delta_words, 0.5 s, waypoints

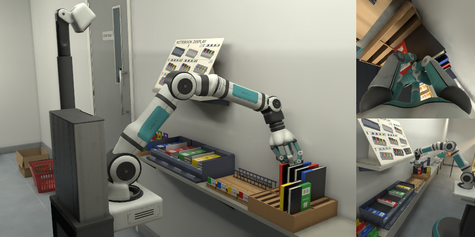R 439 473 1434, 28 92 -26, 48 -37 -79, 18, tips 0 -10 145, -15 4 116, 12 17 145, -11 17 145, 20 8 90. Base. Camera 637, 0 19 98, 100 2 0

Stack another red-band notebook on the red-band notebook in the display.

R up 2 near 1 tipaway 0 close 15t500517489i497502496m492488492r508487492l500499504 B500500500
